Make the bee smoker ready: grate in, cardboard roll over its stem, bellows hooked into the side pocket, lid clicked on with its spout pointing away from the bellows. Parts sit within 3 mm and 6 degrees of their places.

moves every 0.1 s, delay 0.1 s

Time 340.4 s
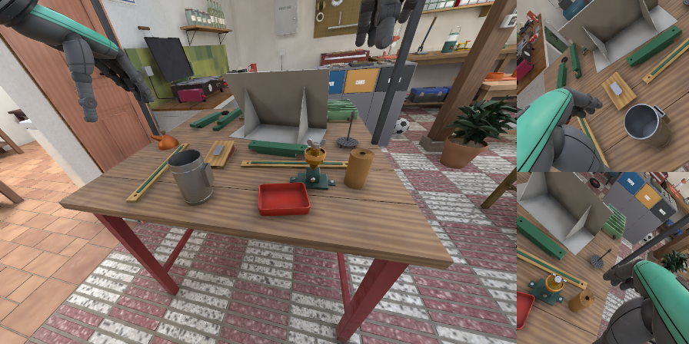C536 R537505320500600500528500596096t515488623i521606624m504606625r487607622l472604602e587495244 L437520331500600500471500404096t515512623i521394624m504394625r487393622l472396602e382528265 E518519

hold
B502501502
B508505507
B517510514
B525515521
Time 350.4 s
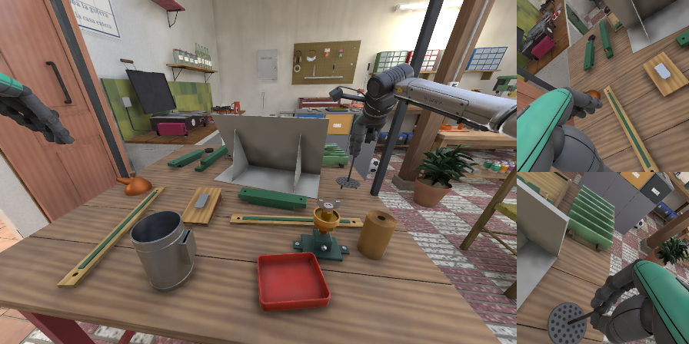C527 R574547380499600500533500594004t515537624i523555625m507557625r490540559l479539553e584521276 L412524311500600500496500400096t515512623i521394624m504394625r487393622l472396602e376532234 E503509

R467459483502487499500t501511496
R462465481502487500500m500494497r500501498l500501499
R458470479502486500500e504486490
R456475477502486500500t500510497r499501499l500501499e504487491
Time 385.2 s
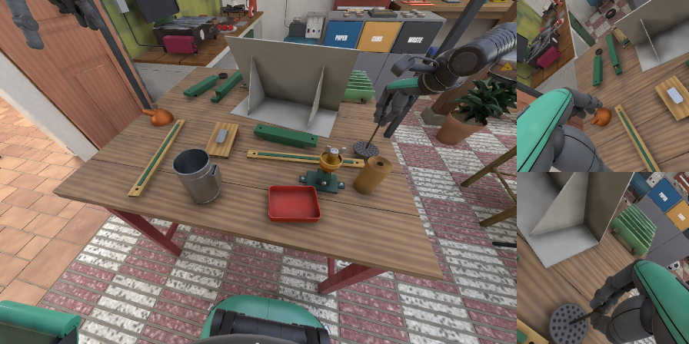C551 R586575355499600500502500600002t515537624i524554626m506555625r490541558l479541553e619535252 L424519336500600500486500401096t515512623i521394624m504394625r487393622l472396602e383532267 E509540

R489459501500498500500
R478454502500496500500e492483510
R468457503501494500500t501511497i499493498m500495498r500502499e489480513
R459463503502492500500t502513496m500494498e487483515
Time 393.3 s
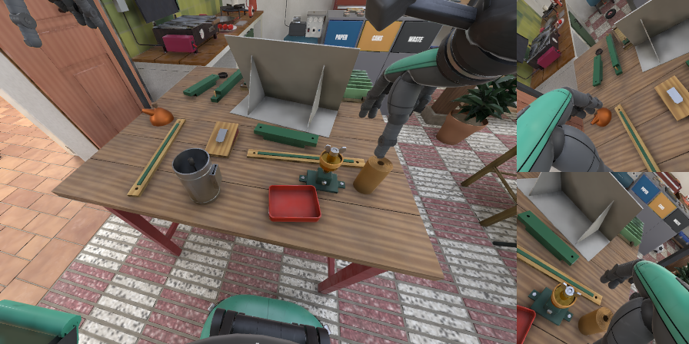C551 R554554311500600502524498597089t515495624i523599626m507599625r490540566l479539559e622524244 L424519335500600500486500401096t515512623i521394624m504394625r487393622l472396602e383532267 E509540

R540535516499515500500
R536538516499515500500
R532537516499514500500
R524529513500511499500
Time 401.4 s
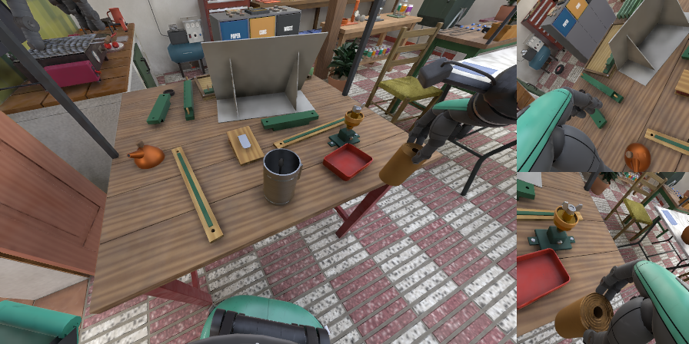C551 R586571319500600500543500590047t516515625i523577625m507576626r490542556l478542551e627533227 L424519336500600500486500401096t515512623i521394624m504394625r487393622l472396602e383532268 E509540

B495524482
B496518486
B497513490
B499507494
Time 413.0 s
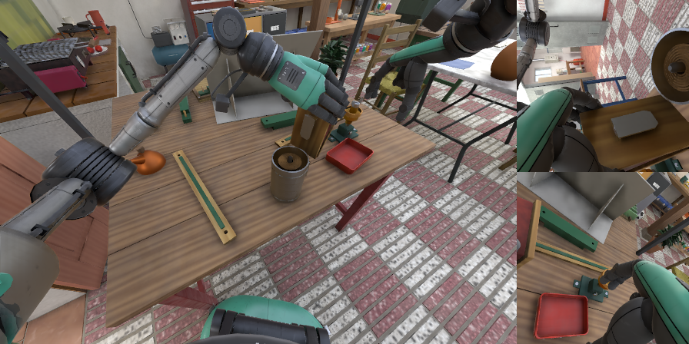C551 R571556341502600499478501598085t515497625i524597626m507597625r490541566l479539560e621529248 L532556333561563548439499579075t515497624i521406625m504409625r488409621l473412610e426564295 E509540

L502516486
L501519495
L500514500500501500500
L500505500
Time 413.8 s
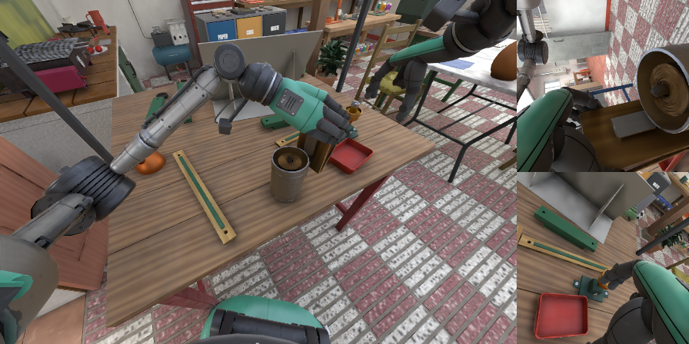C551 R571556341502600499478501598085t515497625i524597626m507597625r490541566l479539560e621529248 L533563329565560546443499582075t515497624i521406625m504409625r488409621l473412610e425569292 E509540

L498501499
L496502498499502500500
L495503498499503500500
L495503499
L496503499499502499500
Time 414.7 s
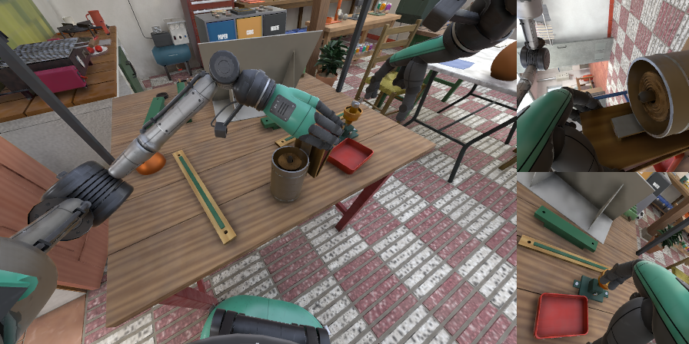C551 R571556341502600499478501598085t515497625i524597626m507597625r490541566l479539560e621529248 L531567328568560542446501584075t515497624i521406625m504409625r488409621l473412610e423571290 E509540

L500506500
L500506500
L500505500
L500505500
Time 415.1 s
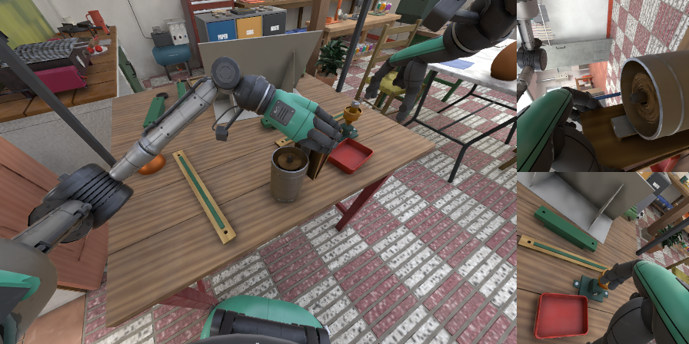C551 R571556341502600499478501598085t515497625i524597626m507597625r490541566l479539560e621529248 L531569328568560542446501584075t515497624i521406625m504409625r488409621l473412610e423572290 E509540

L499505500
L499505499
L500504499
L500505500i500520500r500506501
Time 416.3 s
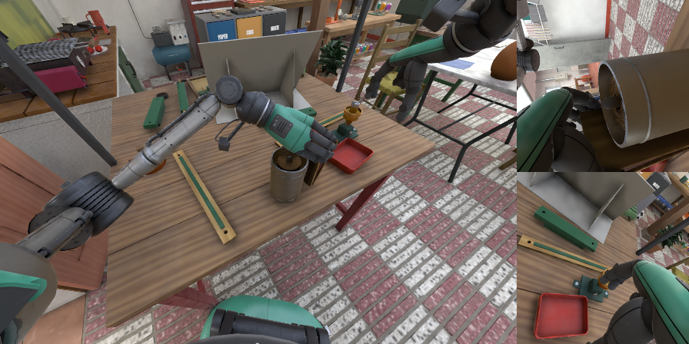C551 R571556341502600499478501598085t515497625i524597626m507597625r490541566l479539560e621529248 L531576328568560542446501584075t515497624i521406625m504409625r488409622l473412610e422575287 E509540

L500505500
L500505500
L500505499
L500505499
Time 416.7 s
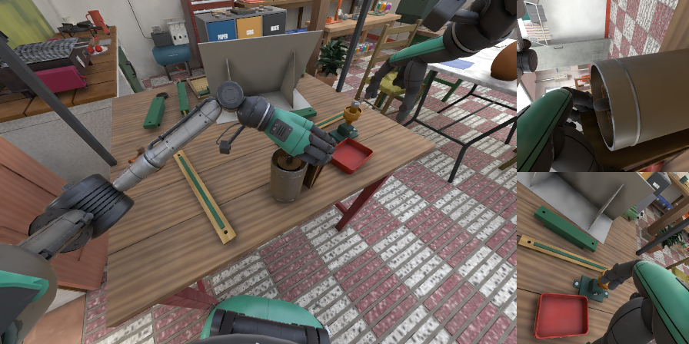C551 R571556341502600499478501598085t515497625i524597626m507597625r490541566l479539560e621529248 L531579328568560542446501584075t515497624i521406625m504409625r488409622l473412610e422576287 E509540

L499505500
L499503500
hold
L500499500
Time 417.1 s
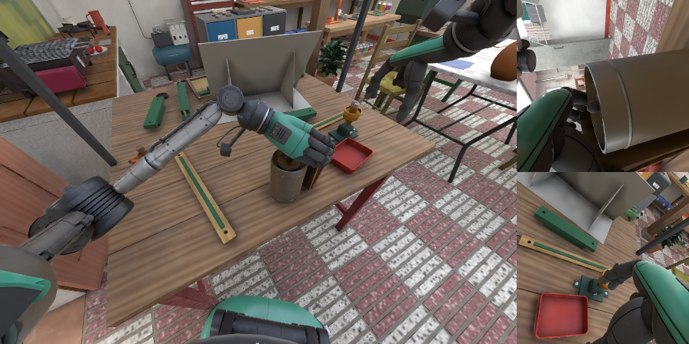C551 R571556341502600499478501598085t515497625i524597626m507597625r490541566l479539560e621529248 L531580328568560543446501584075t515497624i521406625m504409625r487409622l473412610e422576287 E509540

hold
Lt502468498m500511499r500505500
hold
hold
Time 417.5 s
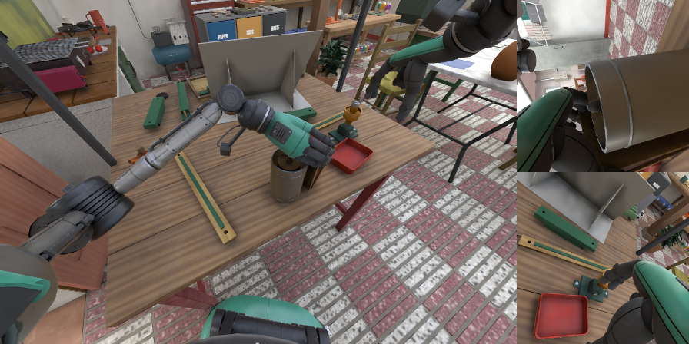C551 R571556341502600499478501598085t515497625i524597626m507597625r490541566l479539560e621529248 L531580328568560542446501584075t515497624i521406625m504409625r487409622l473412610e422576287 E509540

hold
Lt500481500i500512501m500507500r500503500
Lt500497500i500502500m500501500r500501500
L499499500t500501500i500499500m500499500r500499500l500499500
Lt500501500i500499500m500498500r500498500l500498499
L500497500t500501500i500498500m500498500r500498500l500497499
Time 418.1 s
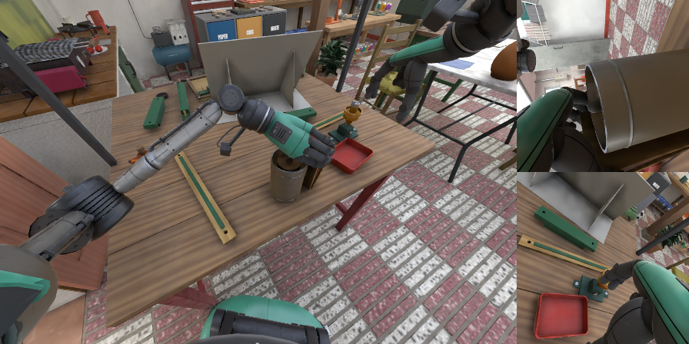C551 R571556341502600499478501598085t515497625i524597626m507597625r490541566l479539560e621529248 L531580328568560542446501584079t515500624i521404625m504408625r487408622l473412609e422576287 E509540

L500495499t500501500i500498500m500498500r500497500l500496499
L496487497t500507500i500494500m500493500r500493500l499490496
L492479495t500512499i500494500m500488500r500488500l500491496
L488472495t500511499i500497500r500490500l500490495
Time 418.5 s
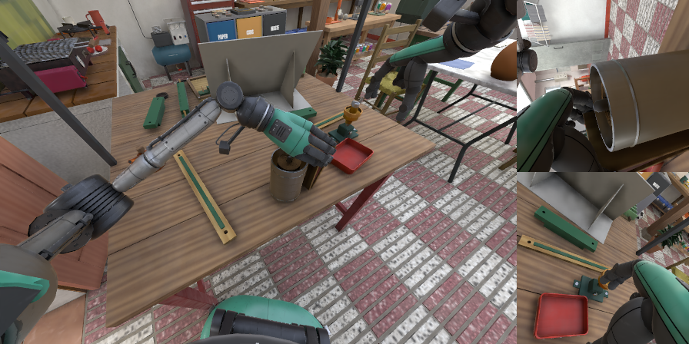C551 R571556341502600499478501598085t515497625i524597626m507597625r490541566l479539560e621529248 L530576327568560543446501584091t515505624i521398625m504402626r487401622l473405607e421575287 E509540

L484471498500499500500t500505499i500497499l499493496
L475482508499494501500m500498500
L468494516497488503500t500499500l500499499
L469501517496483504500l501501501
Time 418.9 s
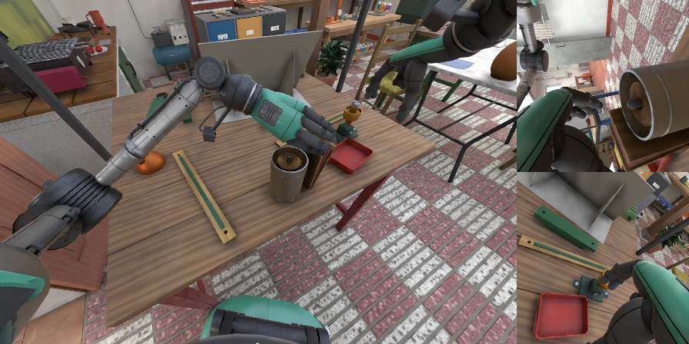C551 R571556341502600499478501598085t515497625i524597626m507597625r490541566l479539560e621529248 L521567329564561546441501581096t515513623i521395624m504394625r487394622l472397602e414571286 E509540

L475501514497482504500
L480501511497481504500l500500501
L482501509496481503500l499498499
L482502509496482503500
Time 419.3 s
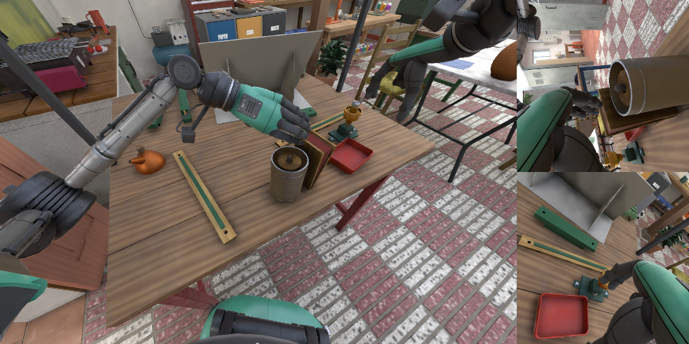C551 R571556341502600499478501598085t515497625i524597626m507597625r490541566l479539560e621529248 L510568335547567557422501562096t515512623i521394624m504394625r487394622l473398603e407568283 E509540

L481502509496482503500
L481502509495481503500e486490495
L481502509495481502500
L481501509495481502500
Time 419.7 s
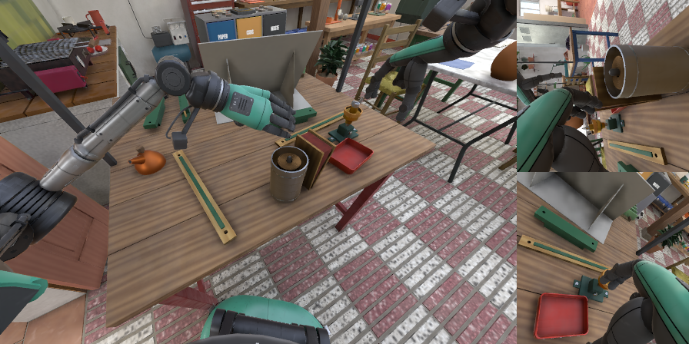C551 R571556341502600499478501598085t515497625i524597626m507597625r490541566l479539560e621529248 L501569339527573563408501539096t515512623i521394624m504394625r487394622l472395602e401565280 E509540

L481501509495482502500
L481502509495482502500
L481502508495481501500
L480502508495481501500
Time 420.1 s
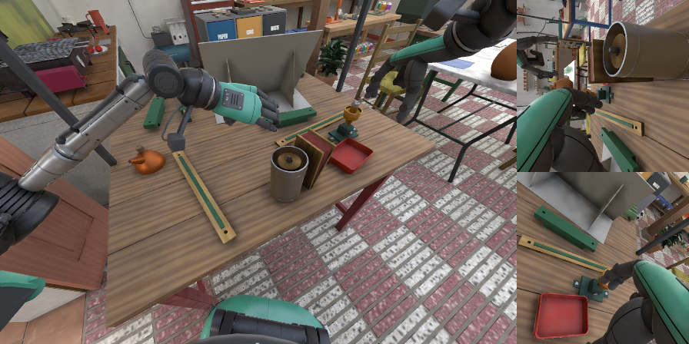C551 R571556341502600499478501598085t515497625i524597626m507597625r490541566l479539560e621529248 L493570343509578562401501513096t515512623i521394624m504394625r487394622l472395602e398563279 E509540

L480502508495481500500
L480502508495482500500
L480502508495482500500
L479502508495481499500
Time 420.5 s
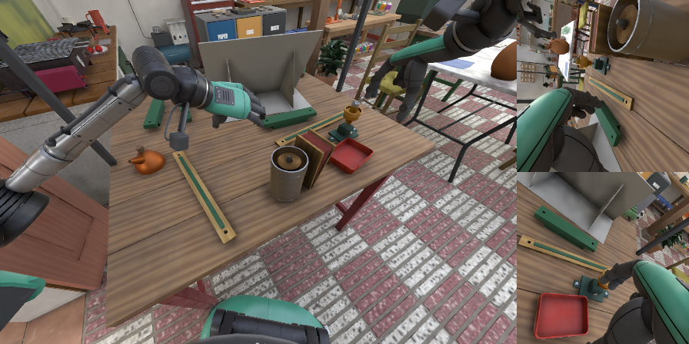C551 R571556341502600499478501598085t515497625i524597626m507597625r490541566l479539560e621529248 L483571346492582556401501485096t515512623i521394624m504394625r487394622l472395602e397562278 E509540

L479502507495481499500
L479502507495481499500
L479501507496482499500
L479502506496482498500
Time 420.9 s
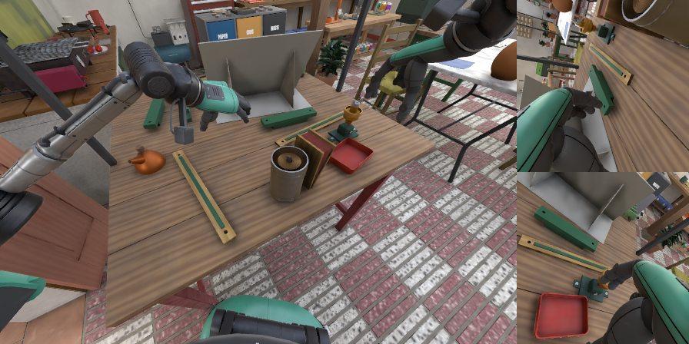C551 R571556341502600499478501598085t515497625i524597626m507597625r490541566l479539560e621529248 L474573349480587546409501459096t515512623i521394624m504394625r487394622l472395602e395561277 E509540

L478502506495481497500
L478502506495481497500
L478502506496481497500
L478503505496482497500
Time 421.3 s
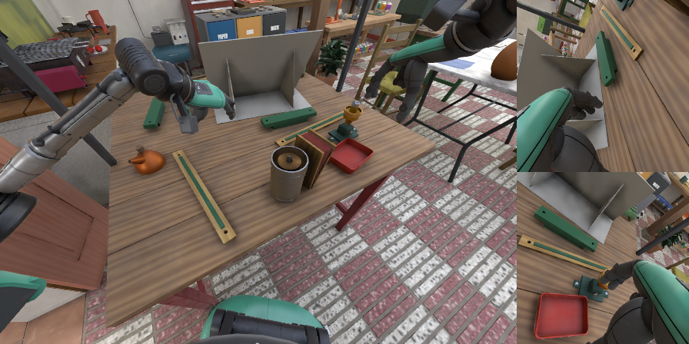C551 R571556341502600499478501598085t515497625i524597626m507597625r490541566l479539560e621529248 L464574351473590533424501435096t515512623i521394624m504394625r487394622l472395602e394560276 E509540

L477502504496482497500
L477502504497481497500
L477502504497481497500
L477503503497481496500
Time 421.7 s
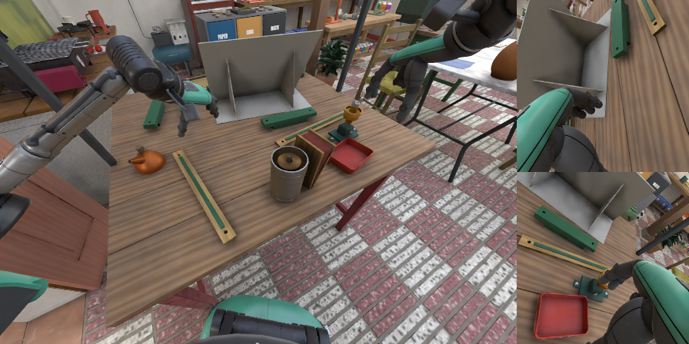C551 R571556341502600499478501598085t515497625i524597626m507597625r490541566l479539560e621529248 L455575352470593521444500417096t515512623i521394624m504394625r487394622l472395602e393560274 E509540

L477502502498481496500
L477502502498482496500
L476502501498482495500
L476502501499481495500
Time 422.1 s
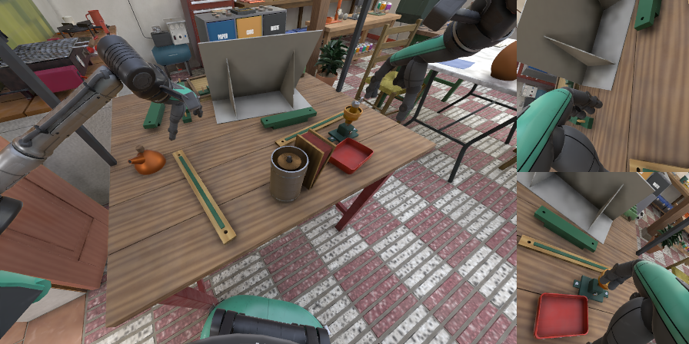C551 R571556341502600499478501598085t515497625i524597626m507597625r490541566l479539560e621529248 L445576353472596509468500405096t515512623i521394624m504394625r487394622l472395602e391559272 E509540

L477502500499481495500
L477503499499482495500
L476503498499482496500
L476502498500481496500
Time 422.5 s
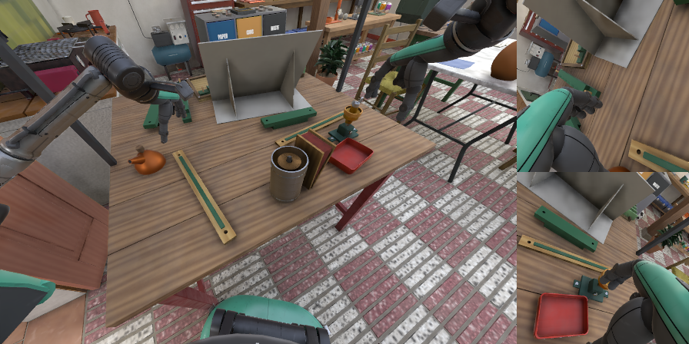C551 R571556341502600499478501598085t515497625i524597626m507597625r490541566l479539560e621529248 L435577352479598501495500400096t515512623i521394624m504394625r487394622l472395602e388559269 E509540

L476502498500481495500e493494492
L476502497500481495500
L476503496501481495500
L477503495501482495500
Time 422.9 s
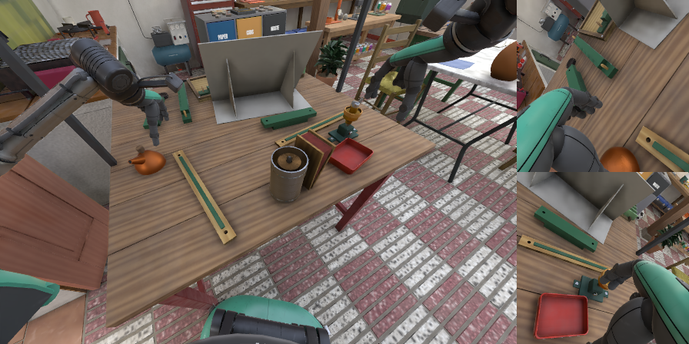C551 R571556341502600499478501598085t515497625i524597626m507597625r490541566l479539560e621529248 L426579351486599497523500403096t515512623i521394624m504394625r487394622l472395602e385557265 E509540

L477502494502482496500
L477503494502481496500
L477503493502481496500
L478503493502482496500
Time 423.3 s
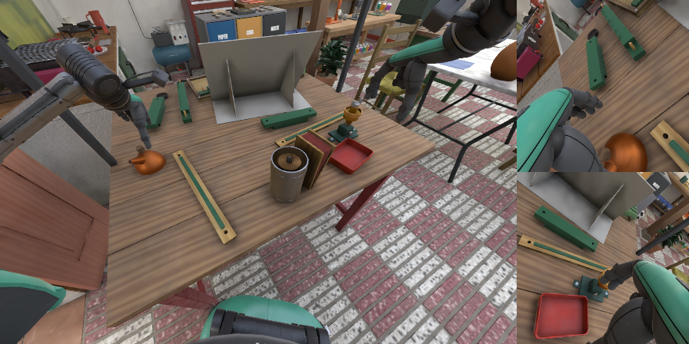C551 R571556341502600499478501598085t515497625i524597626m507597625r490541566l479539560e621529248 L416580349494600497549500413096t515512623i521394624m504394625r487394622l472395602e382554261 E509540

L480503493502484496500
L484502494502487497500
L489501496502491498500
L495501498501495499500
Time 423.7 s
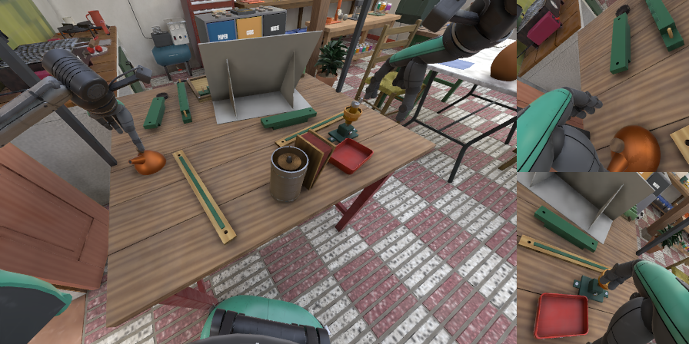C551 R571556341502600499478501598085t515497625i524597626m507597625r490541566l479539560e621529248 L409581346500600500566500425096t515512623i521394624m504394625r487394622l472395602e380551257 E509540

L498500499
hold
hold
hold
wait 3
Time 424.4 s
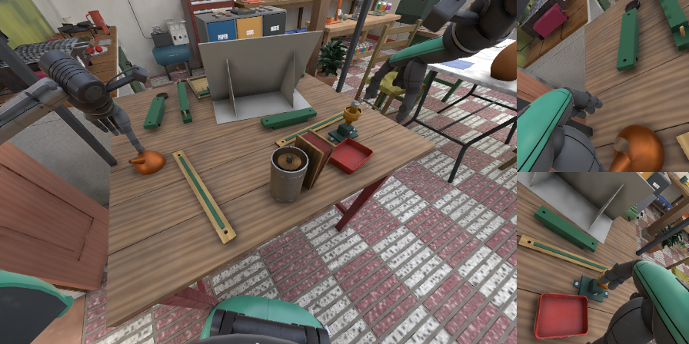C551 R571556341502600499478501598085t515497625i524597626m507597625r490541566l479539560e621529248 L408581346500600500568500427096t515512623i521394624m504394625r487394622l472395602e380551256 E509540

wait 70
L501507500t500492502i500506502m500502500r500502500l500502501
L501514500500500501500t500486502i500513502m500508500r500507500l501506503
L501517499t500484501i500515501m500512500r500511500l501508504
L501515499t500488500i500511500m500512500r500511499
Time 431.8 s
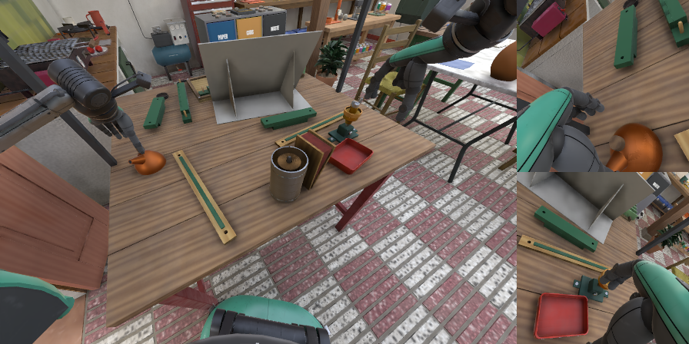C551 R571556341502600499478501598085t515497625i524597626m507597625r490541566l479539560e621529248 L408586346499600500568500427080t515499625i521407626m504402625r487401622l472401605e380552256 E509540

L501513499t500490500i500509500m500512500r500511500l500505502
L500512499t500488500i500511500m500512500r500511500l500507503
L500507500t500487500i500510500m500512500r500512500l500511503
Lt500489500i500510500m500512500r500512500l500514502
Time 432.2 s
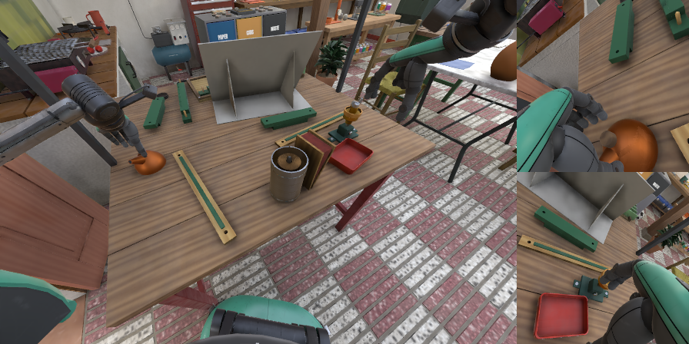C551 R571556341502600499478501598085t515497625i524597626m507597625r490541566l479539560e621529248 L408591346499600500568500427051t515484625i521420626m504417626r487416622l472410609e380553255 E509540

Lt500497500i500505500m500512500r500512500l500513500
Lt500498500i500506500m500505500r500505500l500510500
Lt500501500i500502500r500504500l500504500
Lt500494499i500506499m500501499l500503500
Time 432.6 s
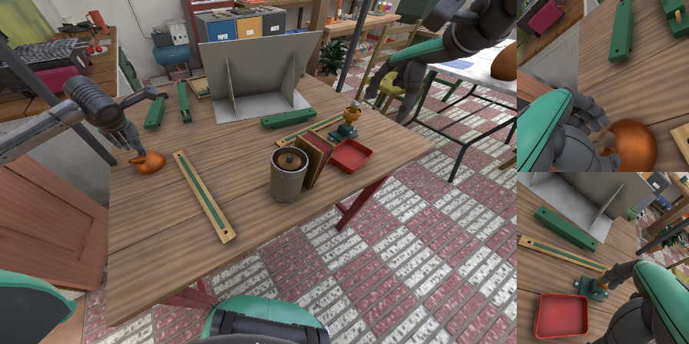C551 R571556341502600499478501598085t515497625i524597626m507597625r490541566l479539560e621529248 L408591346499600500568500427038t515480625i521428626m504427626r487426622l472425609e380553255 E509540

Lt500498500m500504500r500503500
Lt500496500i500506500m500505500r500506500l500504500
Lt500497500m500505500l500505500
Lt500496500i500504500m500505500r500506500l500505500
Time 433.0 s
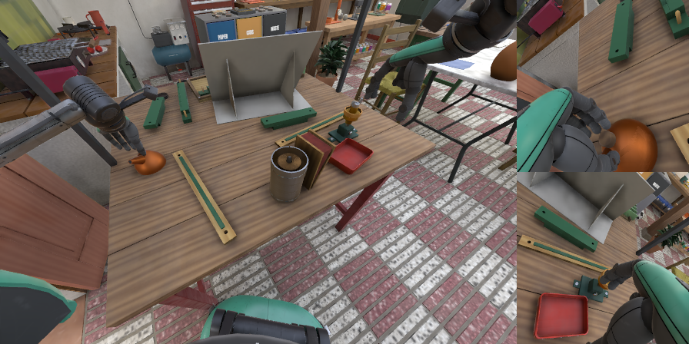C551 R571556341502600499478501598085t515497625i524597626m507597625r490541566l479539560e621529248 L408591346499600500568500427028t515475624i521434626m504432625r487432622l472429609e380553255 E509540

Lt500496500i500506500m500505500r500506500l500505500
Lt500496500m500505500r500506500l500505500
Lt499496500i500505500m500505500r500506500l500505500
Lt499496500i500506500m500505500r500506500l500505500
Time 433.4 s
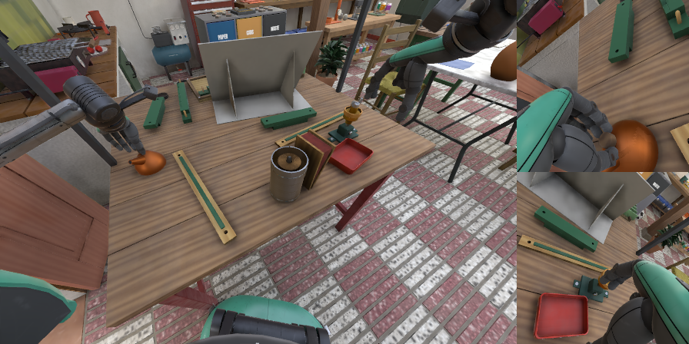C551 R571556341502600499478501598085t515497625i524597626m507597625r490541566l479539560e621529248 L408591346499600500568500427018t515471625i521439626m504438625r487440622l472436609e380553255 E509540

Lt500501500i500501500m500505500r500506500l500505500
Li500500499m500505500r500506500l500506500
Lm500505500r500506500l500506500
Lt500494499i500504499m500501499r500503500l500505500
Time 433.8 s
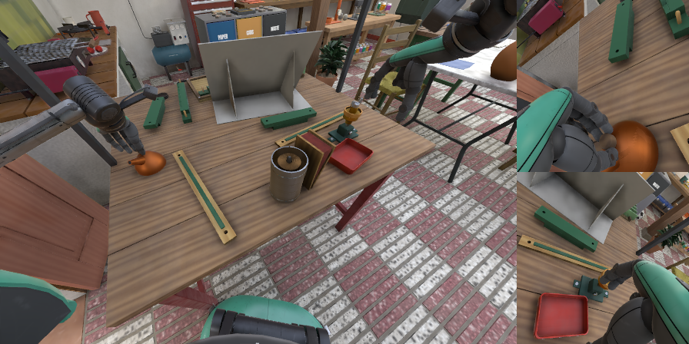C551 R571556341502600499478501598085t515497625i524597626m507597625r490541566l479539560e621529248 L408591346499600500568500427016t515473625i521440625m504444626r487447622l472443609e380553255 E509540

Lt501488498i500507499
Lm500500499
Lt500489497i499507498m500502499
Lt501488496i499508497m500504498
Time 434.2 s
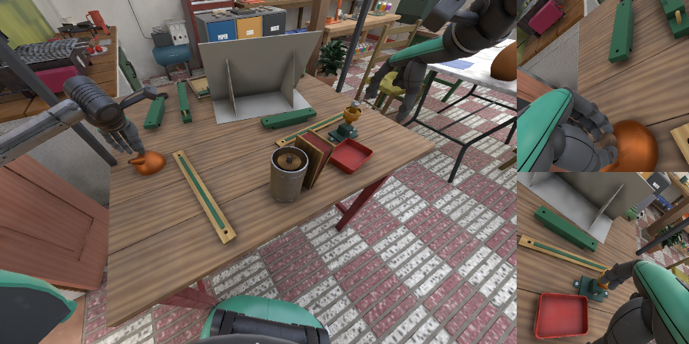C551 R571556341502600499478501598085t515497625i524597626m507597625r490541566l479539560e621529248 L408591346499600500568500427014t515470625i522441626m504442625r487449622l472446609e380553255 E509540

Li499509497
hold
Lm501503499
L500498500
L500489500
L501476499
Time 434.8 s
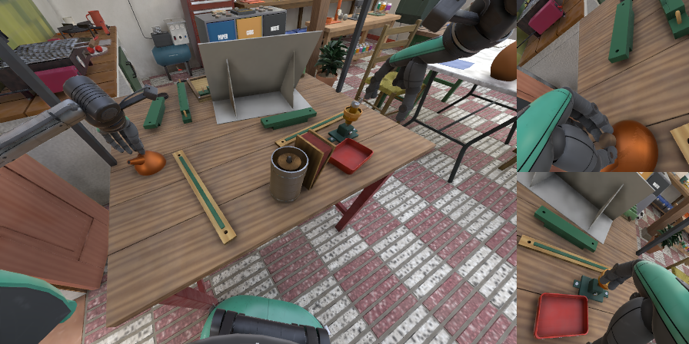C551 R571556341502600499478501598085t515497625i524597626m507597625r490541566l479539560e621529248 L408590346499600500568500427013t515470624i521441626m504443625r487449622l472446609e380553256 E509540

L504462496500502500500
L509453492500504500500e500491505
L517451485500506500500t502486496i499510496e500490505
L525454479500508500500t502485496i499511496m500504498e501492506
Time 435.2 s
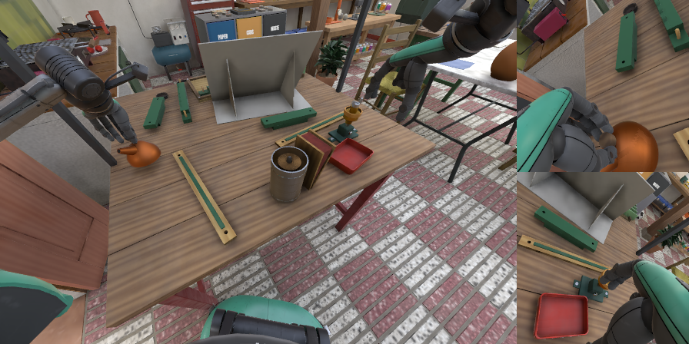C551 R571556341502600499478501598085t515497625i524597626m507597625r490541566l479539560e621529248 L411574343499600500566501424013t515470624i521441626m504442625r487448622l472446609e380549257 E509540

L532460474499510500500t502483495m500505498
L537466472499511499500i499511496e504496510
L541473471499511499500e504492512
L544477470500510500500i499512496e505491515
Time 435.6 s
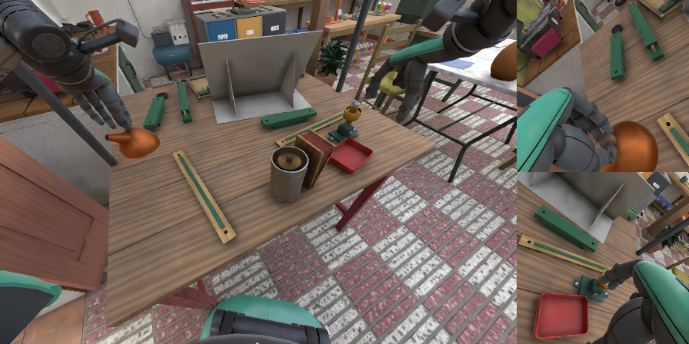C551 R571556341502600499478501598085t515497625i524597626m507597625r490541566l479539560e621529248 L425559333499600500554500416013t515469624i521441626m504443625r487448622l472446609e381547261 E509540

L547481471500510500500e509488520
L550483473499511499500e510481522
L551487475499511499500e513472523
L552490477499510499500e516471525
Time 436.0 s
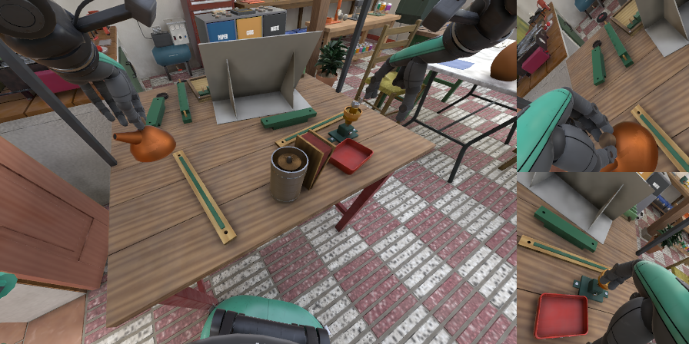C551 R571556341502600499478501598085t515497625i524597626m507597625r490541566l479539560e621529248 L444551321499600500541501409013t515470624i521441626m504443625r487448622l472446609e385539270 E509540

L554492480499510499500e522472529
L556495482499511499500e527475531
L557497486500511500500e531474531
L557498490500511500500e535471528
